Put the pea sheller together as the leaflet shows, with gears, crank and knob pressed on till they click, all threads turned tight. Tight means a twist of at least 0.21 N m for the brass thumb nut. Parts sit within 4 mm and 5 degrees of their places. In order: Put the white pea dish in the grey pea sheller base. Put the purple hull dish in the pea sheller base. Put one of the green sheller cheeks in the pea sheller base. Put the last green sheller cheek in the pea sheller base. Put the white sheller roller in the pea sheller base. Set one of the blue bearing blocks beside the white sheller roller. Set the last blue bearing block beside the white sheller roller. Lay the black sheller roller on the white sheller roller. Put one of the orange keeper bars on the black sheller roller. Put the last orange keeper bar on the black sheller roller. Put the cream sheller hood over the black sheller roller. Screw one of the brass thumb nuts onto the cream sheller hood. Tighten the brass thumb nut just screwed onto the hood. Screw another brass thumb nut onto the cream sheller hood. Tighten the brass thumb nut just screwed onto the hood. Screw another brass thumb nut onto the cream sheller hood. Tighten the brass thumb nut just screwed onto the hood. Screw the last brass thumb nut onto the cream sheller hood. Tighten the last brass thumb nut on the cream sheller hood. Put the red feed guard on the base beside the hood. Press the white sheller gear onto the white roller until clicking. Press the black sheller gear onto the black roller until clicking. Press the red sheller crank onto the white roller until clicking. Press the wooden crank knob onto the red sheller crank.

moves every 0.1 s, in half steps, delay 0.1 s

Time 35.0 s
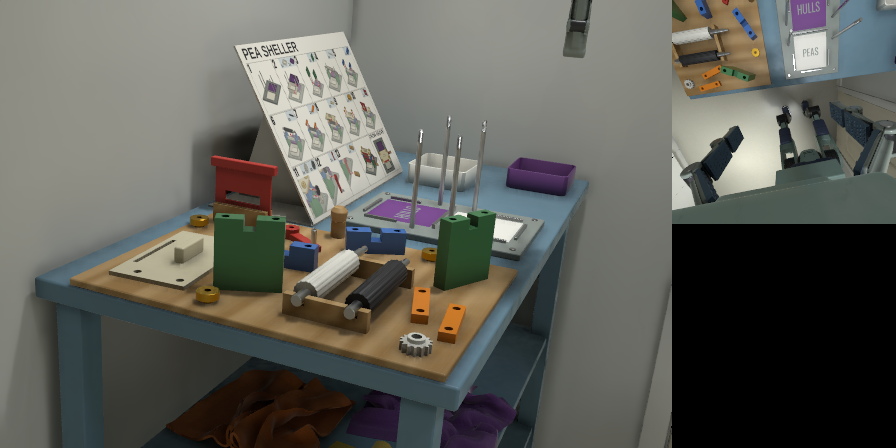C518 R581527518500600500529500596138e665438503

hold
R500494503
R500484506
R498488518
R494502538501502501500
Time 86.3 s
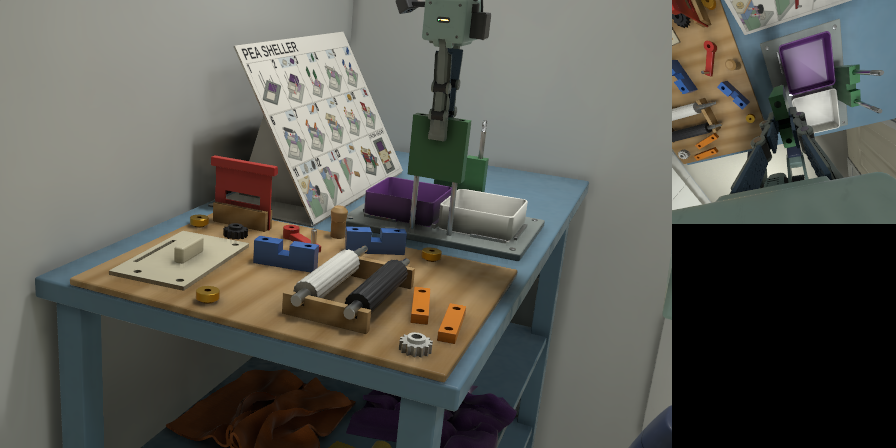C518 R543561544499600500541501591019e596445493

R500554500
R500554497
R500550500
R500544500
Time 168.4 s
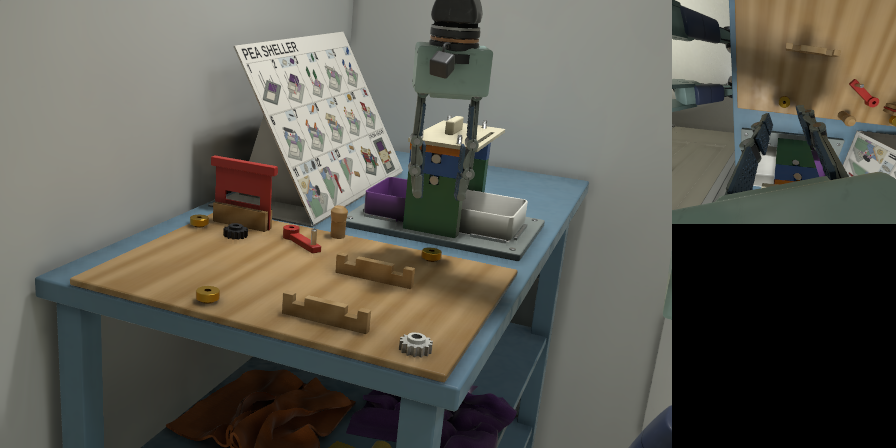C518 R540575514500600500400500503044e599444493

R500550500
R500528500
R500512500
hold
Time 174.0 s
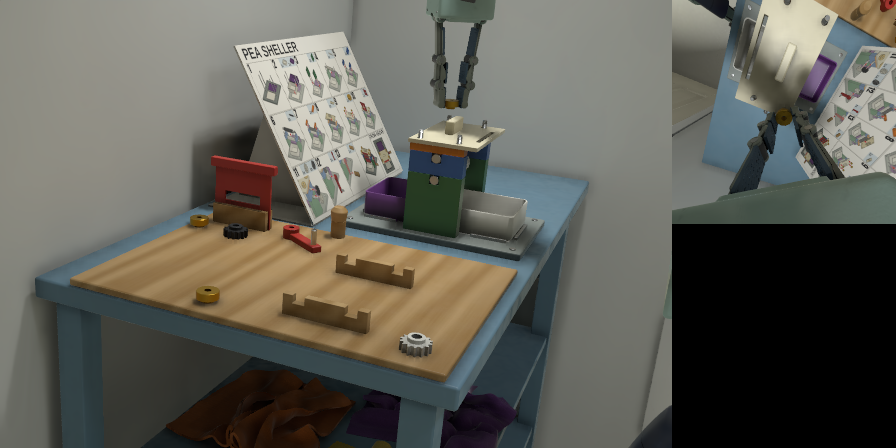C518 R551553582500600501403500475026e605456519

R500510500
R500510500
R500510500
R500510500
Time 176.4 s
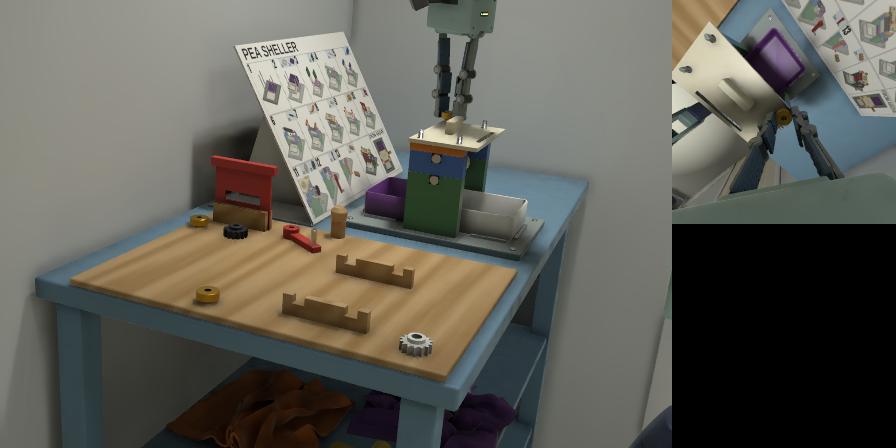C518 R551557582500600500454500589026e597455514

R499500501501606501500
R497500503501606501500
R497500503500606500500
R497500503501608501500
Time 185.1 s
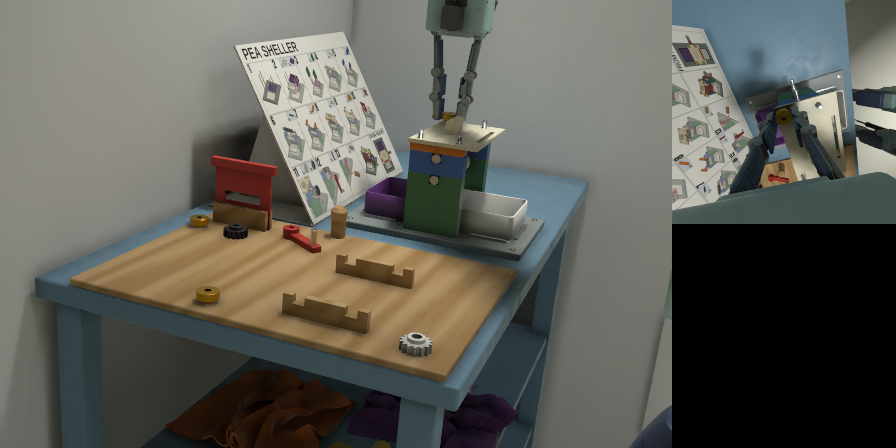C518 R551558581499600500580500440026e582456506

R500496503501606501500
R500496503501604501500
R500496503501606501500
R500496503503604500500
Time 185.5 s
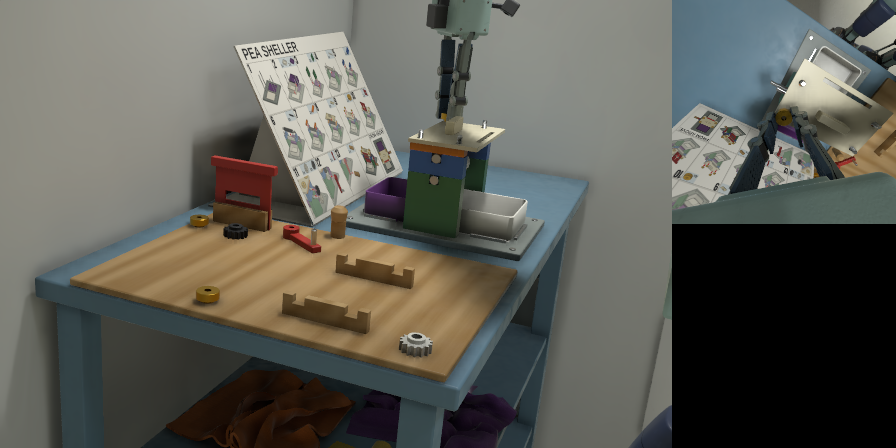C518 R551558582499600500523500403026e578458504

R500496503503602500500
R501496501503604500500
R500496500503602500500
R500494500501598501500
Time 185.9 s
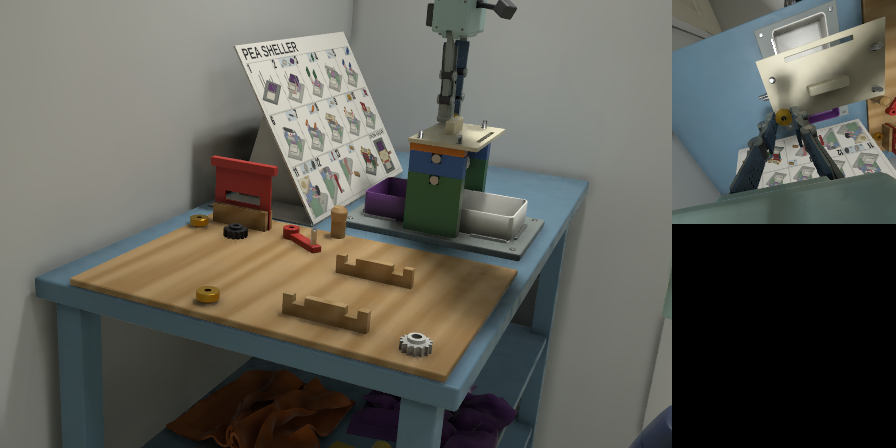C518 R551558582499600500438500421026e571460501

R500494500500584500500
R500494500500566500500
R500494500500536500500
hold
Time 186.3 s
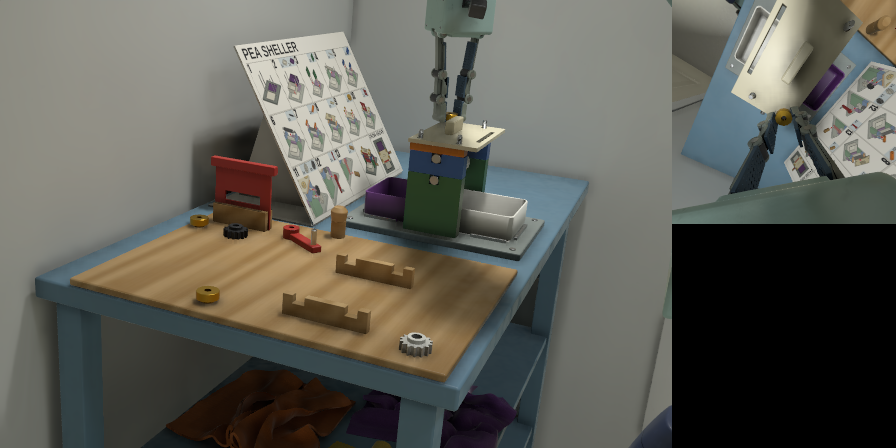C518 R551558582499600500407499464026e568462500

hold
R500500500500500500500
hold
hold
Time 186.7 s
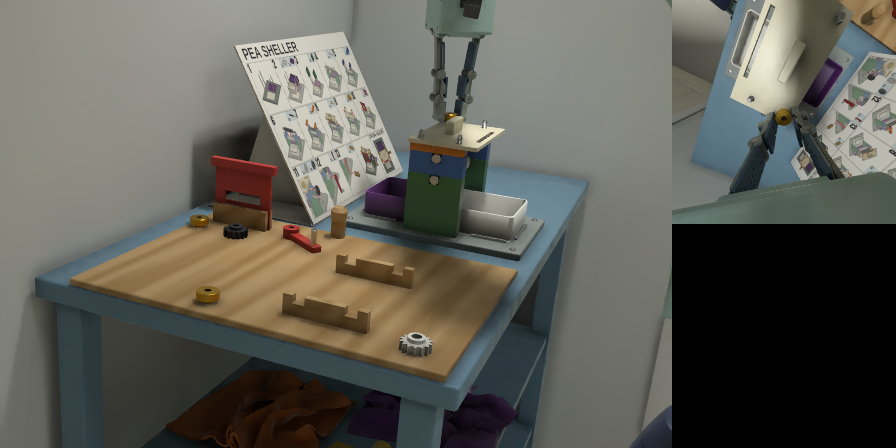C518 R551558582499600500405499468026e568462500

hold
R500496500500490500510
R499494499500474500500
R499494499500444500500
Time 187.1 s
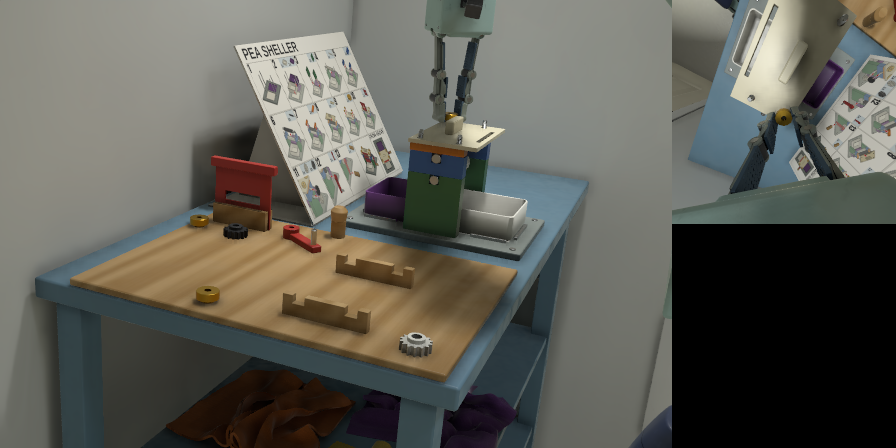C518 R551558582499600500408499460032e568462500

R501496499500412500500
R501502501500400500500
R501502501499398499500
R500500500499396499500
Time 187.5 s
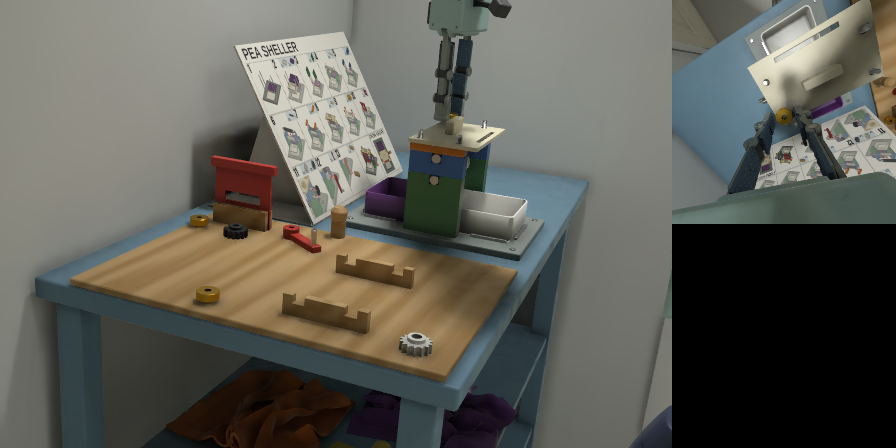C518 R551558582499600500449500414036e572460501

R500500500500398500500
R500500500500398500500
R501500499500396500500
R500502500500396500500
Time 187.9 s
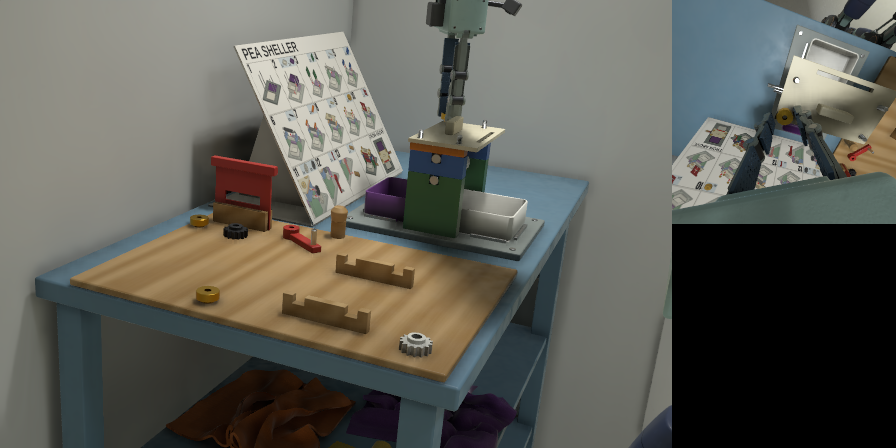C518 R551558582499600500533501406036e579457504

R500500500500396500500
R500500500499396499500
R500500500499394499500
R500502500500398500500
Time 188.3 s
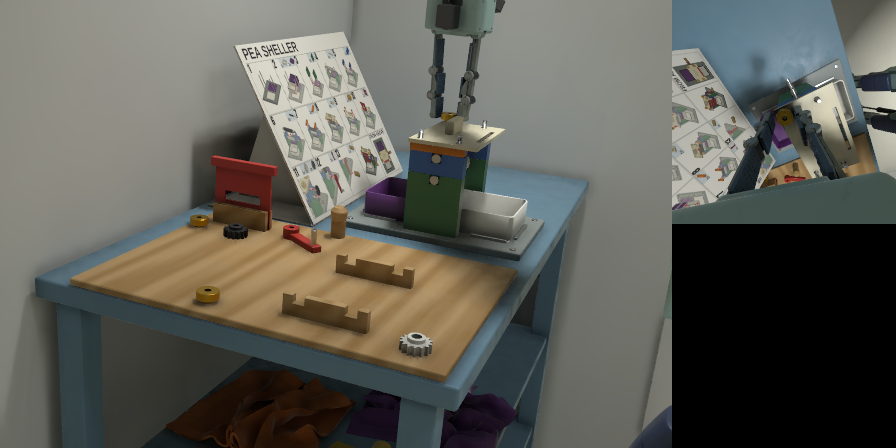C518 R551558582499600500586501449036e582456506

R500500500500398500500
R501500499500396500500
R500500500500398500500
R500500500500398500500
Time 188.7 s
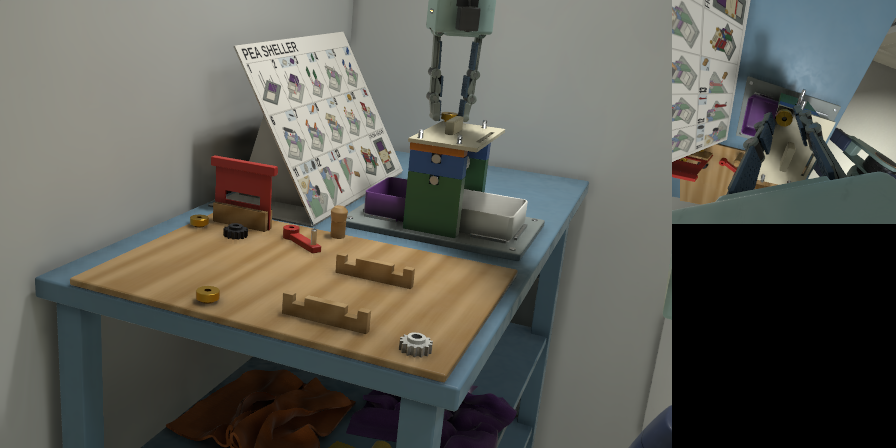C518 R551558582499600501594501534036e588455509

R500500500499398499500
R500500500500396497500
R500500500500396500500
R500500500500396500500
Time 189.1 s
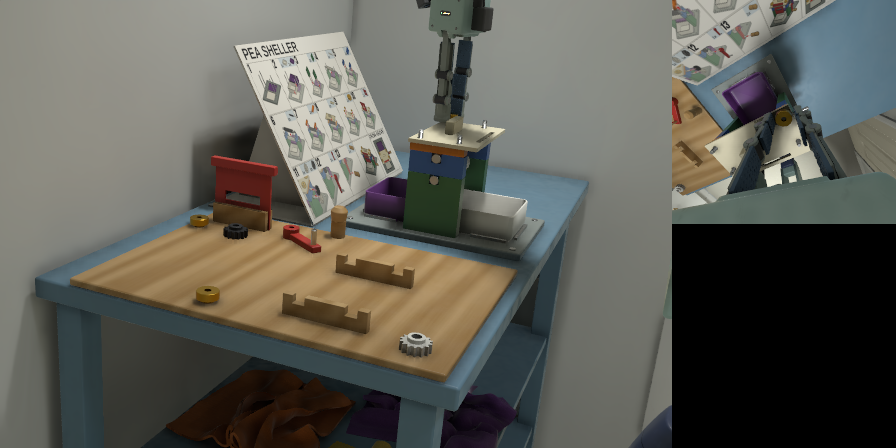C518 R551558582499600501543500590036e592455512

R500500500500396500500
R500502500500396500500
R500502500500394500500
R500500500500396500500
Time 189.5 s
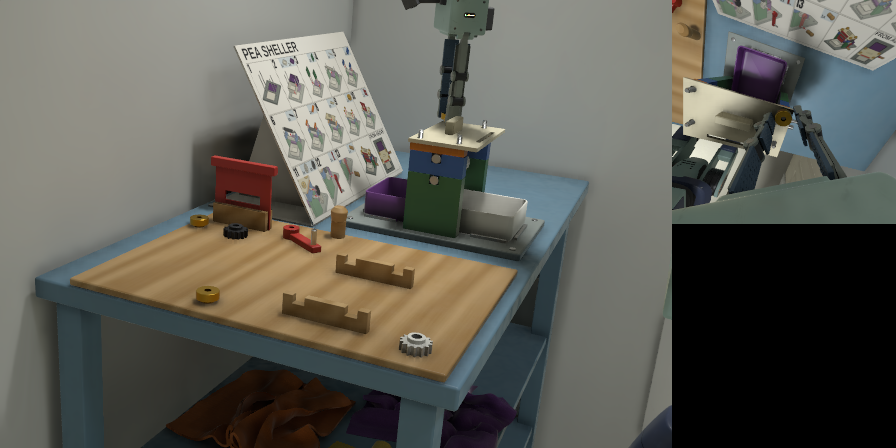C518 R551558582499600501466499594036e597455514

R500500500500396500500
R500500500500396500500
R500500500501396499500
R500500500501398499500
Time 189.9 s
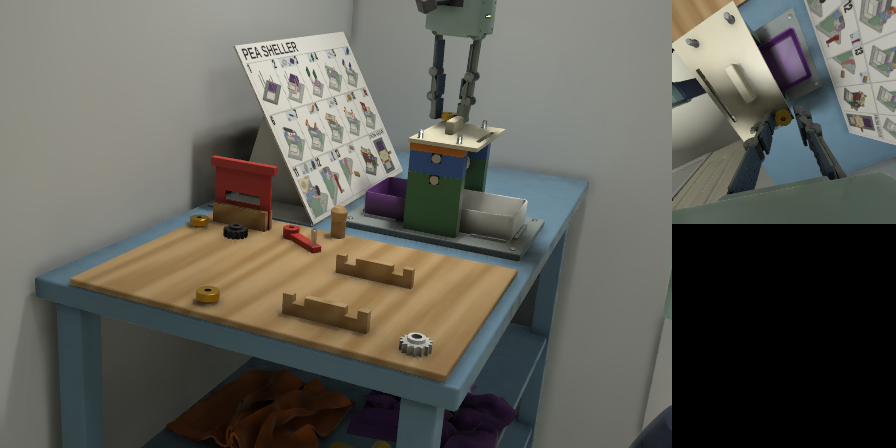C518 R551558582499600501414499550036e600456516

R500500500499402499500
R500500500499416499500
R500500500500438500464
R500500500501474501500
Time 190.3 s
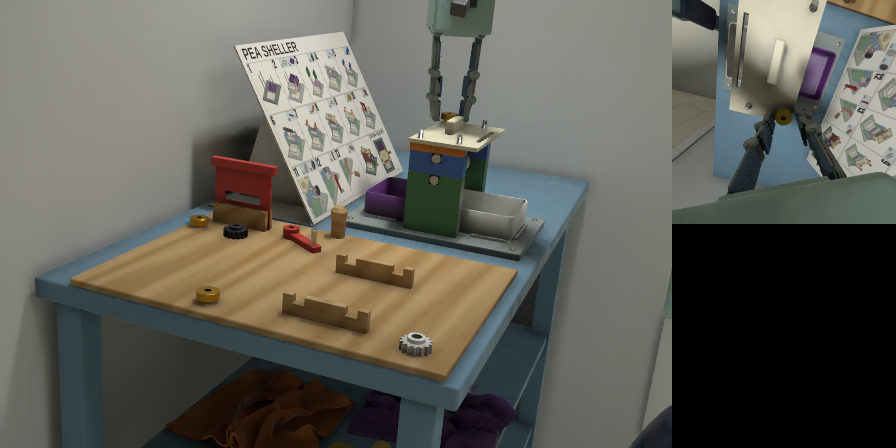C518 R551558582500600500401500485036e603457519

R500500500500512500500
R500500500500554500500
R500500500500588500500
R500500500500602500500
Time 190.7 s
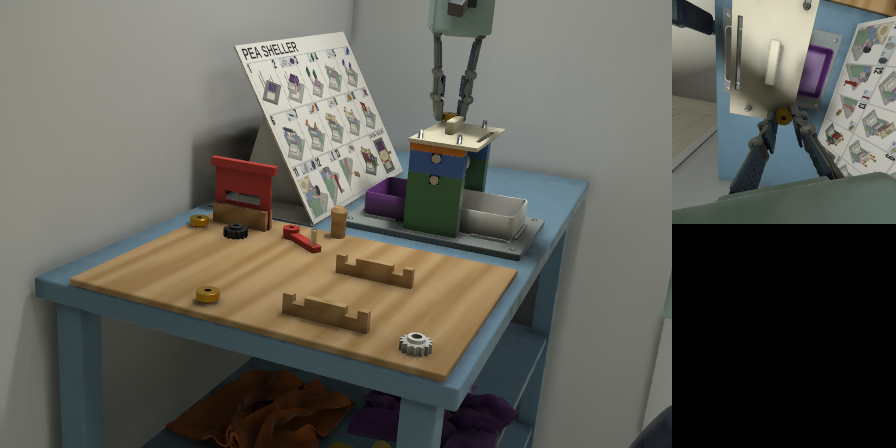C518 R551558582500600501401499515025e602456518

R499500499500604500500
R497500500501604501500
R497500500501604501500
R497500500501604501500
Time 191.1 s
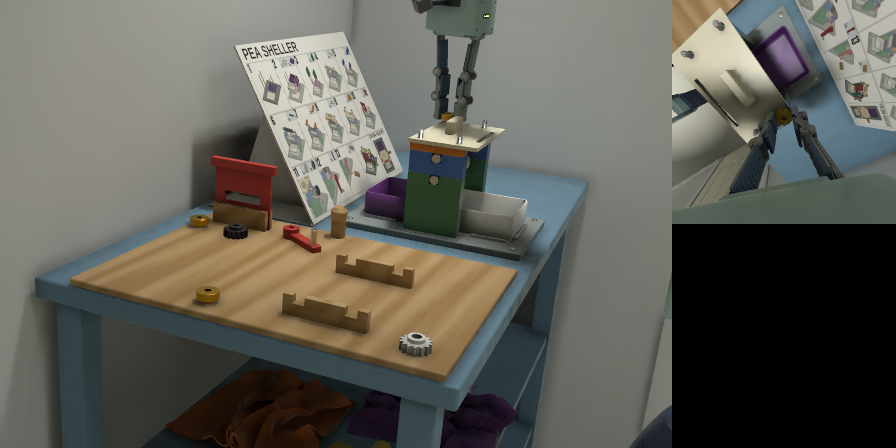C518 R551558582500600500441500581025e598456515

R497500500501604501500
R496500501501602501500
R496500501501602501500
R497500503501604501500
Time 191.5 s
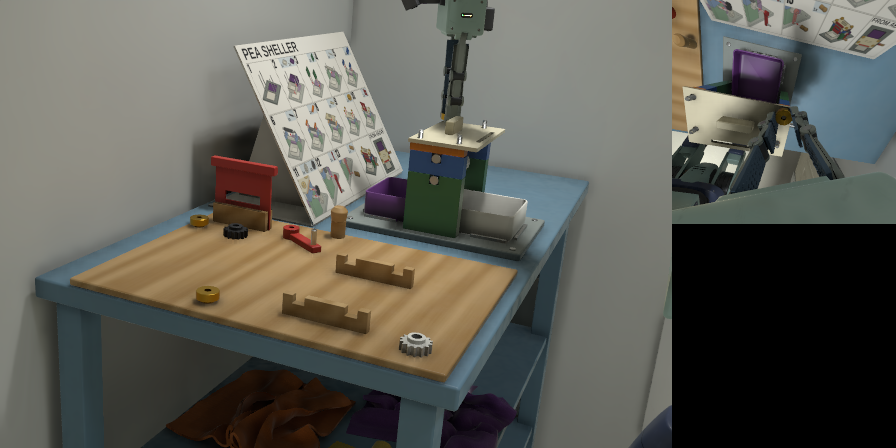C518 R551558582500600500507500600025e594455513

R497500503501602501500
R497500503501602501500
R497498503503602500500
R497498503503602500500
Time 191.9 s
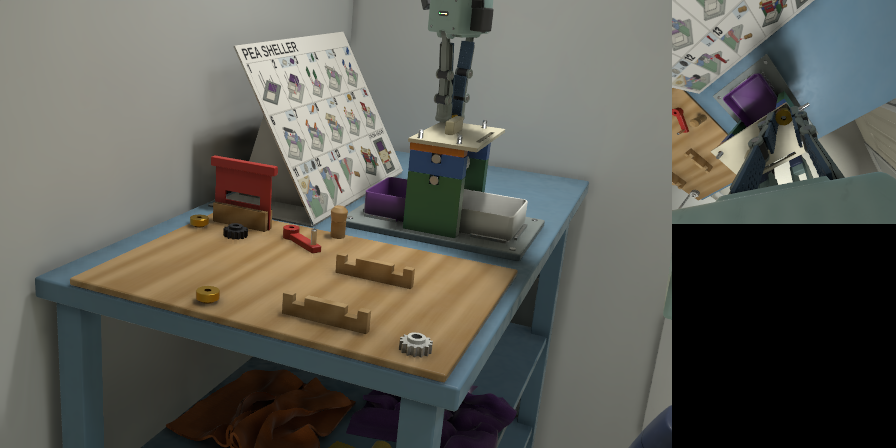C518 R551558581500600499575501567025e590456511

R498498504503604500500
R498498504503604500500
R498498504503604500500
R498498504503606500500
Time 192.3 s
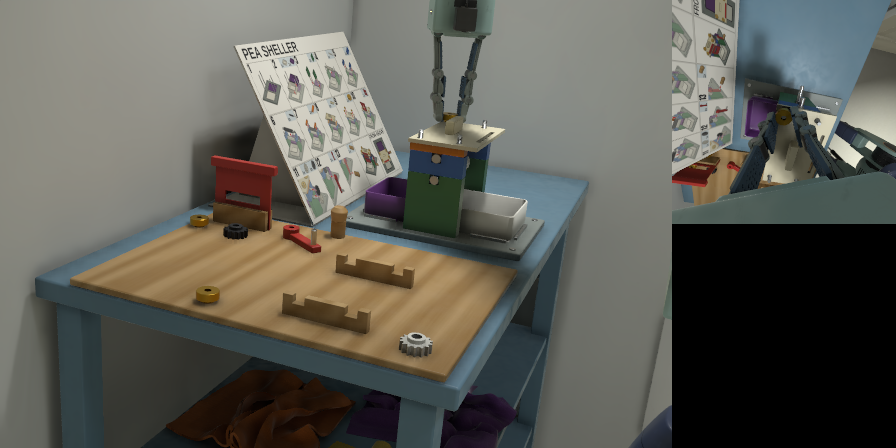C518 R551558581499600499599501484025e584456508

R498498504503604500500
R498498504503604500500
R500498503503602500500
R500498503503604500500e484502488
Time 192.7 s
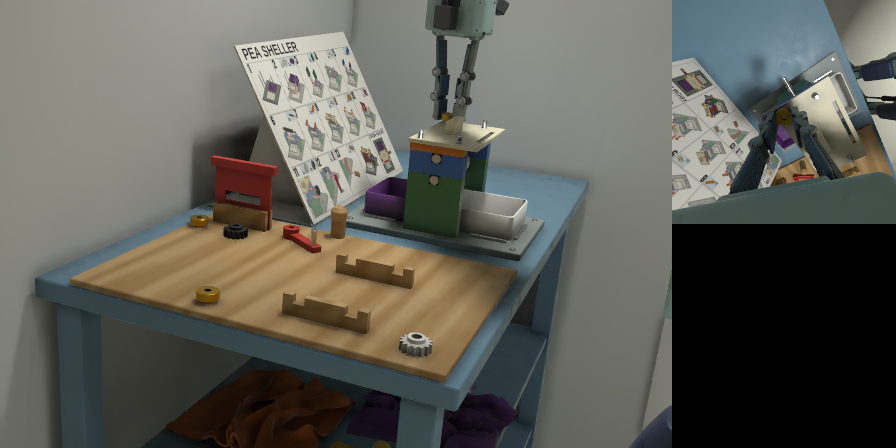C518 R551558581499600499567500425025e581457506

R500498503503606500500
R500498503503604500500
R500496503503606500500
R501496501503604500500
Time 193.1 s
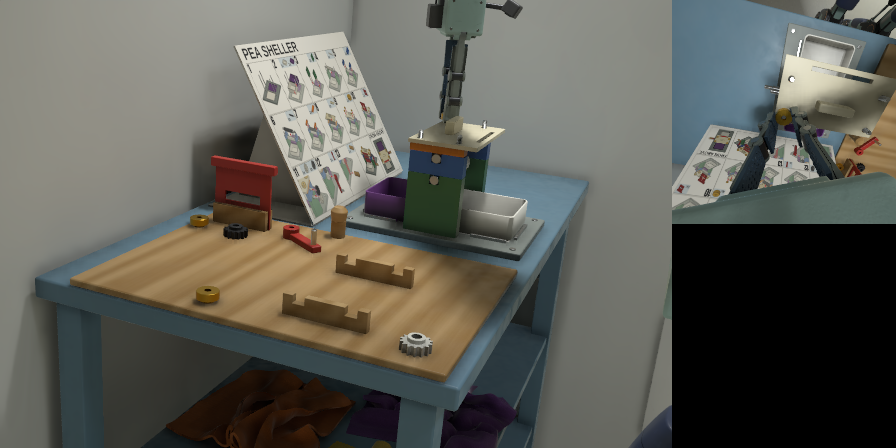C518 R551558582499600500494500400025e577458504

R501496501503604500500
R500496500501604499500
R500496500501600499500
R500496500503584500500
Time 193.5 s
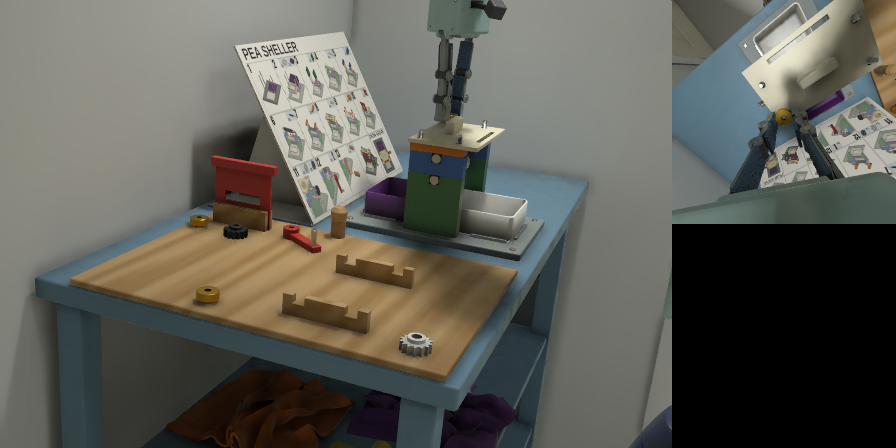C518 R551559582499600500419499442025e570461501

R500496500503562500500
R499496499501534499500
R499496499500512500500
hold
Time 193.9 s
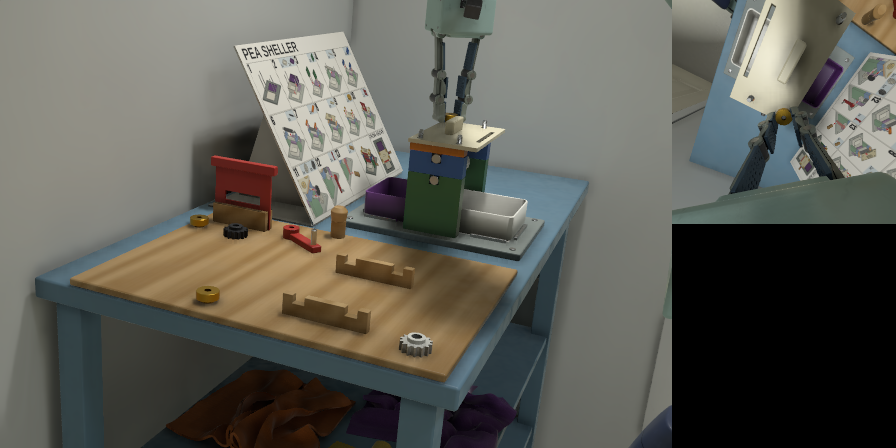C518 R551559582499600500405499468025e568462500

hold
R499496499500490500511
R499496499500474500500
R500498500499440499500
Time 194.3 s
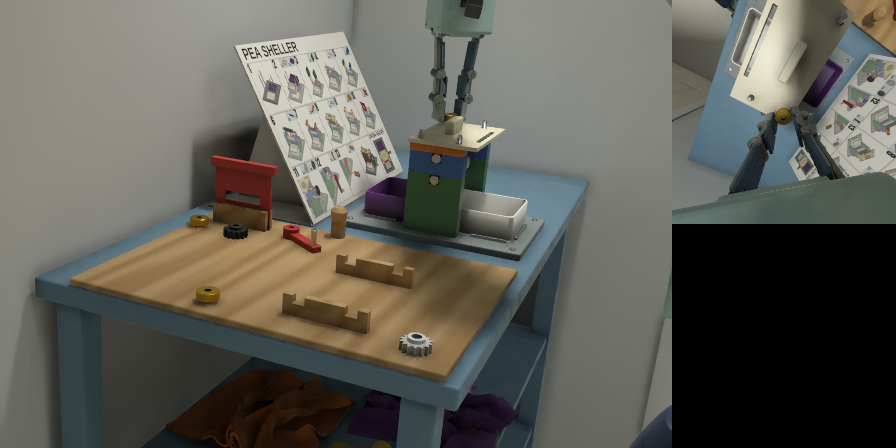C518 R551558582499600501407499464031e568462500

R501502501499408499500
R501502501500394500500
R501500499500392500500
R501500499500392500500
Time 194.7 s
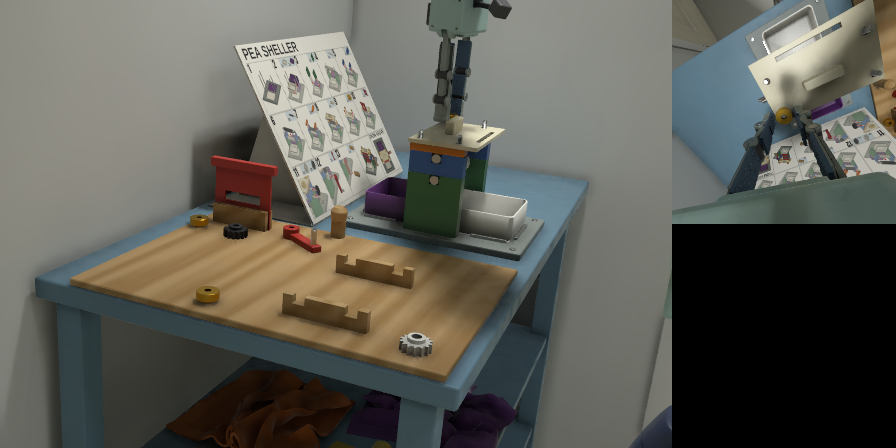C518 R551558582499600500460500408036e574459502

R500500500499394499500
R500500500500394497500
R500500500500394500500
R501502499500392500500
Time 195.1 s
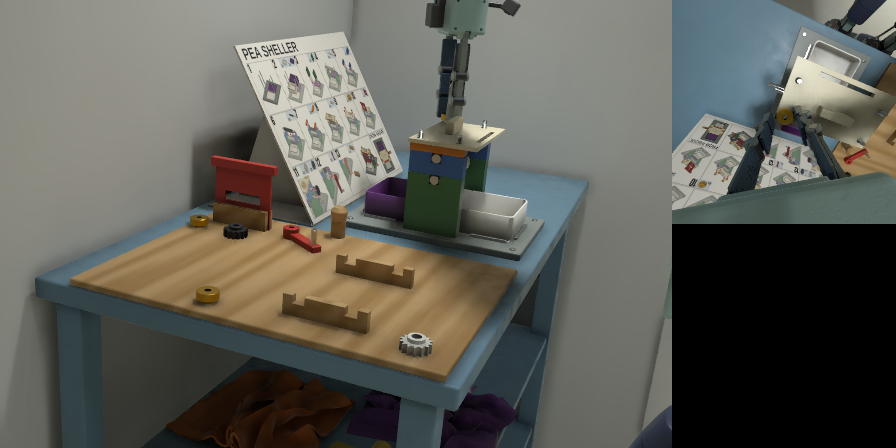C518 R551558582500600501530501405036e577458504

R501500501500392500500
R500500500499392499500
R500500500499392499500
R500502500500392500500
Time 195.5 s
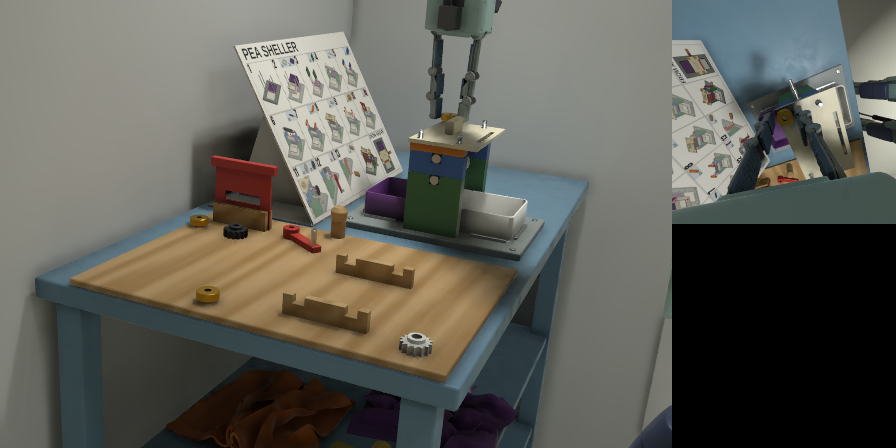C518 R551558582500600500594501466036e584456507

R500500500500392500500
R500500500499392499500
R500500500499392499500
R500500500500392500500
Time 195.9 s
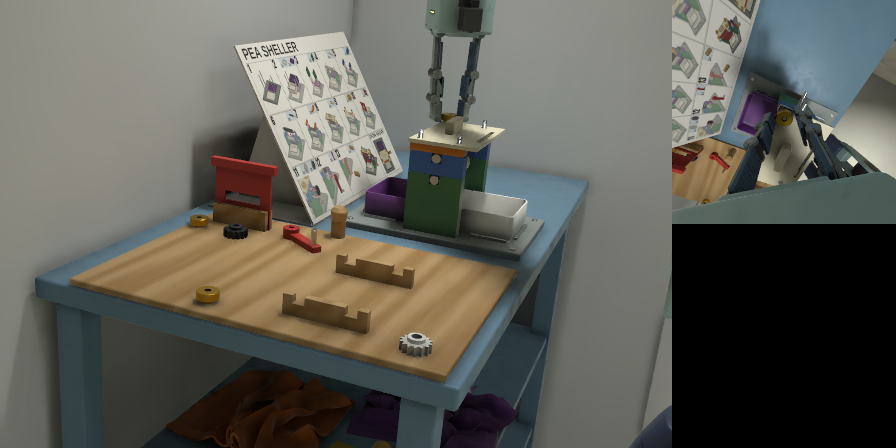C518 R551558582500600500593500536036e587456509

R500500500500392500500
R500500500500392500500
R500500500500394500500
R500500500500394500500
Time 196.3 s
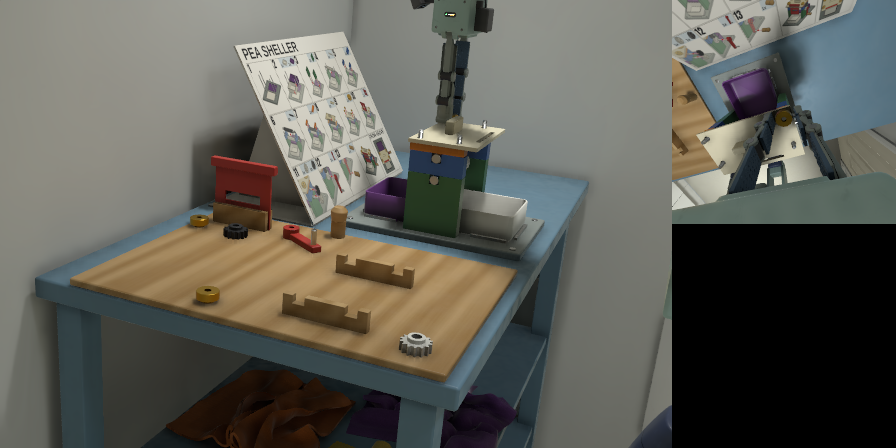C518 R551558582499600501537500593036e592455512

R500500500500390500500
R500502500499394499500
R500500500500396500500
R500500500500412500500
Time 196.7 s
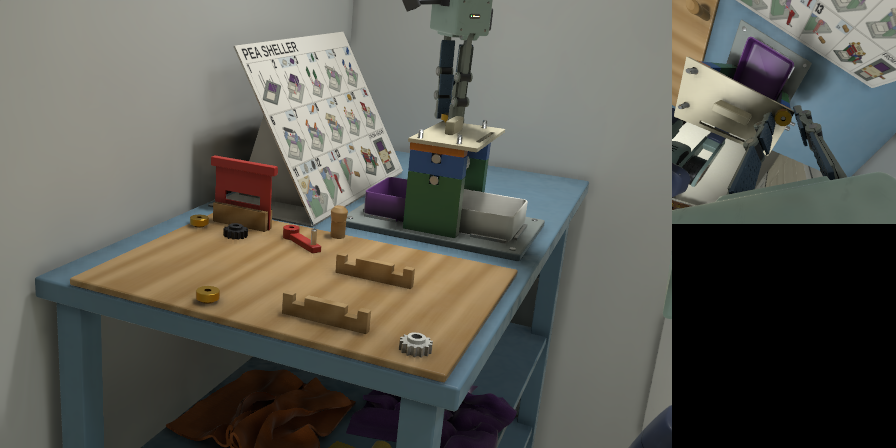C518 R551558582499600500449499586036e597456515

R501500499501438499464
R500500500500472500500
R500500500500510500500
R499500501500540500500
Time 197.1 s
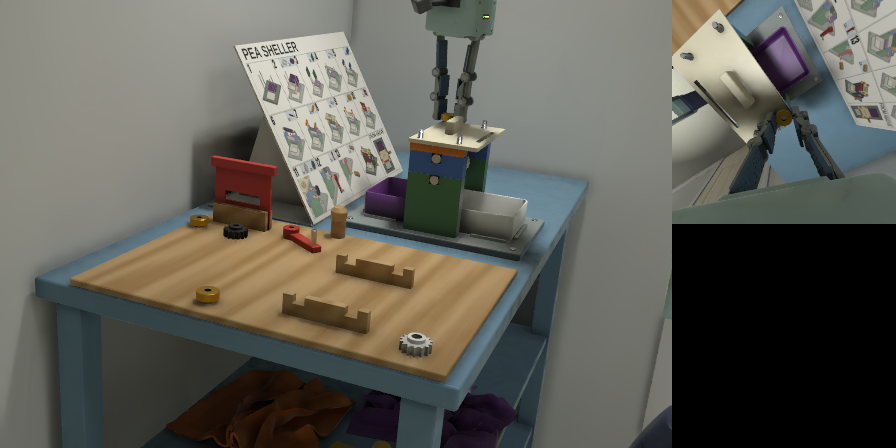C518 R551558582499600500428499570027e599456516

R499500501500560500500
R499500501501568501500
R499500501501568501500
R499500501500570500500
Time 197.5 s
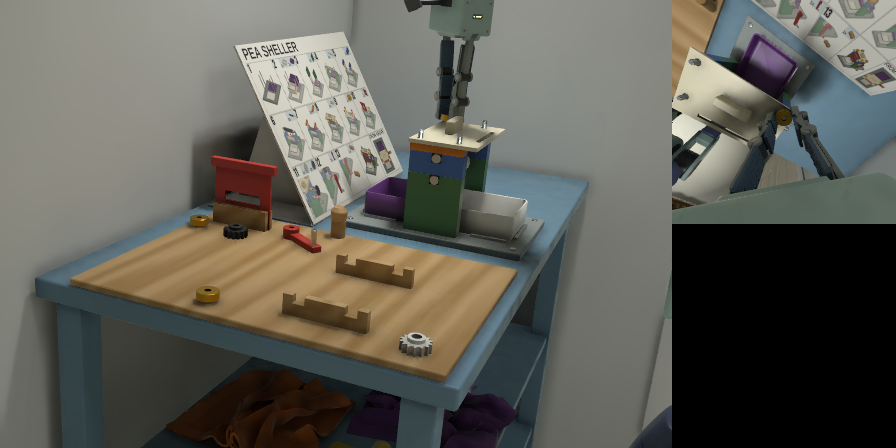C518 R551558582499600500465499594026e597456514

R499500501500568500500
R499500501501568501500
R499498501501568501500
R499498501500568500500
